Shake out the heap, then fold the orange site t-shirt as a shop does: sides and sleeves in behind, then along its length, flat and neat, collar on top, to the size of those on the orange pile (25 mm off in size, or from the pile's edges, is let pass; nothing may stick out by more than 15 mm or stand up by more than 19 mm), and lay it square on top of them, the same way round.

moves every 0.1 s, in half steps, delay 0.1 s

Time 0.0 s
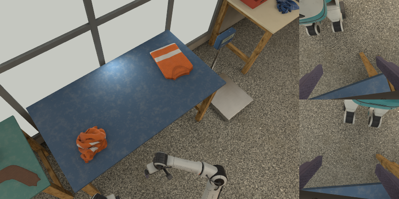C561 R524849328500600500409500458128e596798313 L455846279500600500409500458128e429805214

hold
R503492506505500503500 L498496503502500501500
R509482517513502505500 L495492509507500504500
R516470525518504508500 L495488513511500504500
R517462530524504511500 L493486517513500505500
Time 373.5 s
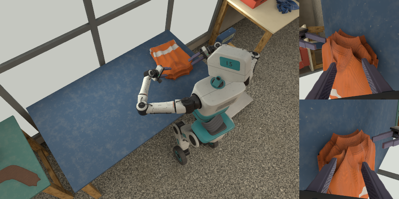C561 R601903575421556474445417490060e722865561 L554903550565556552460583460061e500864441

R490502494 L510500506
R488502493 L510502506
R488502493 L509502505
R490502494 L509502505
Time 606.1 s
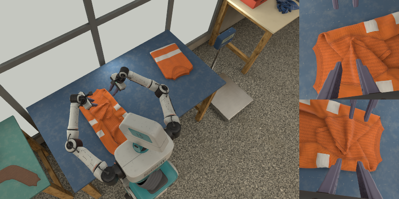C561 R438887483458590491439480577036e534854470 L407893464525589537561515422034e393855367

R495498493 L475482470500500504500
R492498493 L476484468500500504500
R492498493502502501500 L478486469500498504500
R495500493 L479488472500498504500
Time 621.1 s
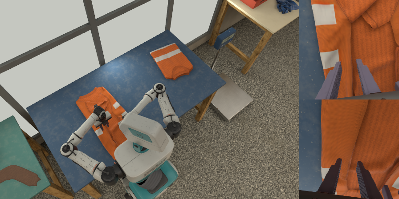C561 R466911429481595525421500438036e529849468 L429911422500600500579500562036e388854360

R502520501 L494520499
R502524501 L493526501
R500524500 L495524502
R500516500 L496516500
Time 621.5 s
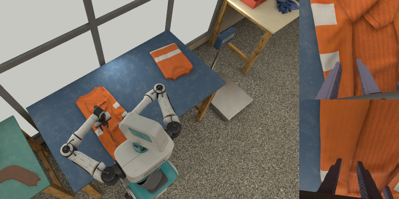C561 R466915429481595525421500438036e529852468 L428915422500600500579500562036e388856359

hold
L500500500
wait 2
R500502500 L500502500
R500506500 L500506500
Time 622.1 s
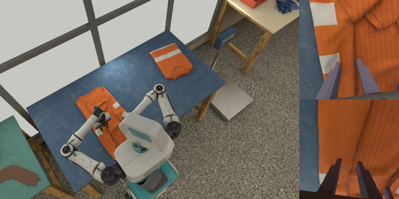C561 R466916429481595525421500438036e529852468 L428917422500600500579500562036e388857359

R500508500 L500508500
R500508500 L500508500
R500508500 L500508500
R500508500 L500508500
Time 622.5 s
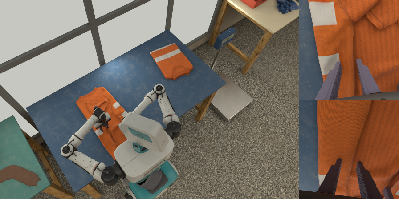C561 R466918429481595525421500438036e529853468 L428919422500600500579500562036e388857359

R500506500 L500508500
R500506500 L500508500
R500508500 L500506500
R500508500 L500506500
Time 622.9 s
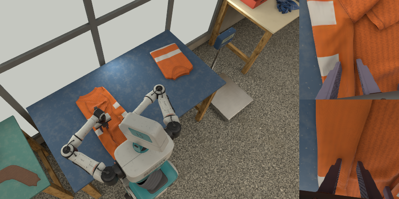C561 R466920429481595525421500438036e529854468 L428920422500600500579500562036e388858359

R500508500 L500508500
R500508500 L500508500
R500508500 L500508500
R500508500 L500508500
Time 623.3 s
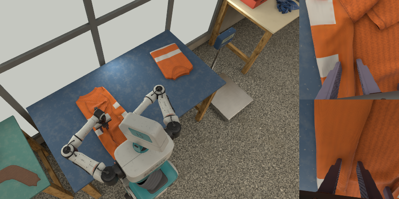C561 R466921429481595525421500438036e529855468 L428922422500600500579500562036e388859359

R500500500 L500500500
hold
hold
hold
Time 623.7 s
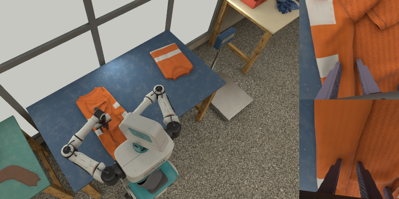C561 R466921429481595525421501438036e529855468 L428922422500600500579501562036e388859359

hold
hold
R500502500500500500496 L500500500501500498496
hold
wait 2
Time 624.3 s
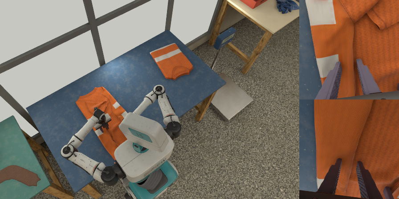C561 R466921429481595525421501438036e529855468 L428922422500600500579500562036e388859358

hold
hold
R500500500498500499496 L500502500500500500496
L498502499
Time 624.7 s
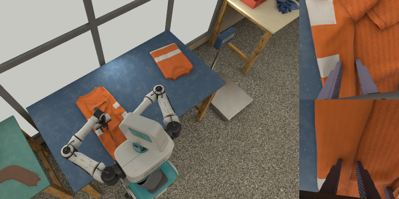C561 R466921429481595525421501438028e529855468 L428922422500600500579500562028e388859358

R501502503499500502496 L498500499500500500496
R503502504 L497500498
R503502504500500500496 L497500498500500500496
R503502504 L497502498
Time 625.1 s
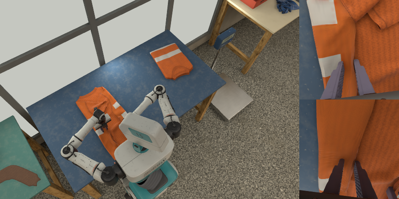C561 R467921430481595525421500438020e530855469 L427921422500600500579500562020e387859358

R503500502500500500497 L497502498500500500497
R505502503 L497502498
R503502504500500500496 L497500496500500500495
R503502504 L497500496
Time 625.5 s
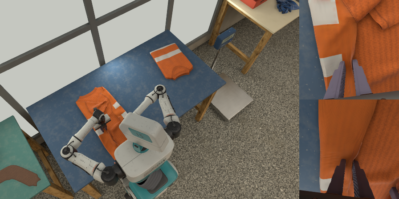C561 R467921430481595525421500439014e531855469 L426922421500600500579500562012e387859357

R503502502500500500493 L497502498498500499494
R503502502500500500493 L497502498498500499494
R503502502 L497502498500500500495
R506502506 L493502496
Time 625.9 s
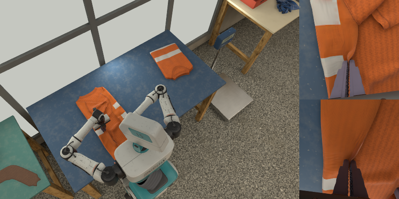C561 R468921431481595525421500439004e532855469 L426922420500600500579500562002e387859356

R508502507 L492502493
hold
hold
hold
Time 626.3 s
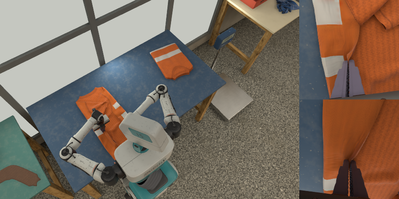C561 R469921431481595525421500438004e534855469 L425922420500600500579500562002e386859355

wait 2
R500496500 L500496500
R500492500 L502492501
R497488498 L504488505
R493486496500500500495 L506486506
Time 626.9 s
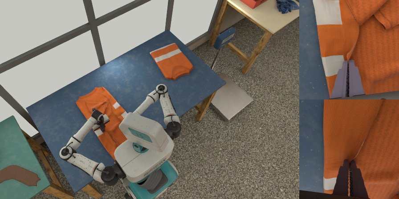C561 R469919431481595525421500438004e533854469 L425920420500600500579500562002e386858356

R491488495 L508486507
R493492496 L508490507
R495494497
L502498501
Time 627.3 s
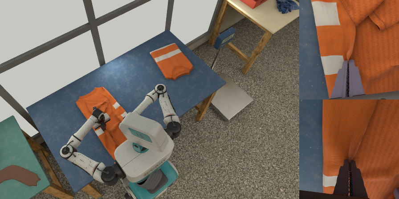C561 R467917430481595525421500439003e531853469 L427918421500600500579500562002e387857358

hold
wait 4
R497500496 L503500504
R494500494 L506500506
R492500493 L509500508
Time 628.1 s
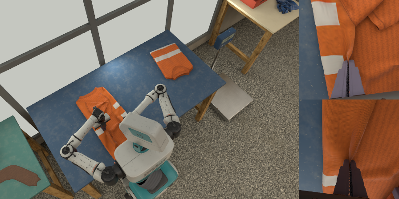C561 R467917430481595525421500439003e530853469 L427918422500600500579500562002e388857358

R492500493 L509500508
R492502493 L509502508
R491506495 L508506507
R491508495 L508508507
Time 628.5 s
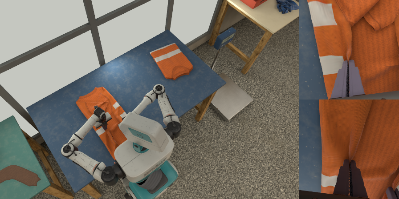C561 R465917428481595525421500438003e528853468 L429918423500600500579500562002e389857360

R493508496 L507508504
R496508495 L505510503
R497508496 L503510502
hold
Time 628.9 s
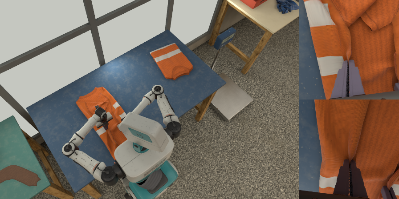C561 R464919427481595525421500439003e526854467 L430920424500600500579500562002e390858361

R500502500
hold
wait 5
R503500504
R508500507500500500512 L500500500500500500512
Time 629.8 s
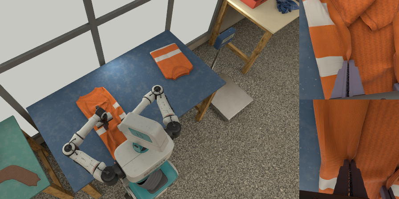C561 R464920428481595525421500439003e526854468 L430920424500600500579500562002e390859361

R508500507
R505500503500498500522 L500500500500500500522
L502500501
R498500499500500500521 L504500505500500500509
